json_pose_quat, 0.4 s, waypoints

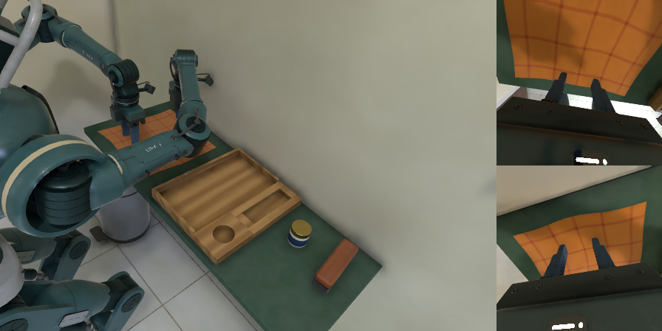R 562 -18 50, 0 0 -100, -20 -98 0, 46. L 374 19 52, 0 0 -100, -20 -98 0, 46. Base. Camera -133 -681 701, 66 37 -65, 59 -80 15
{"right": {"position": [0.562, -0.018, 0.050], "rotation": [0.001, -0.995, 0.099, -0.002], "gripper": 0.046}, "left": {"position": [0.374, 0.019, 0.052], "rotation": [0.001, 0.995, -0.101, 0.001], "gripper": 0.046}, "base": [0.000, 0.000, 0.000]}

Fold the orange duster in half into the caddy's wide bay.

{"right": {"position": [0.564, -0.017, 0.015]}, "left": {"position": [0.378, 0.022, 0.017], "rotation": [0.001, 0.995, -0.097, 0.001]}}
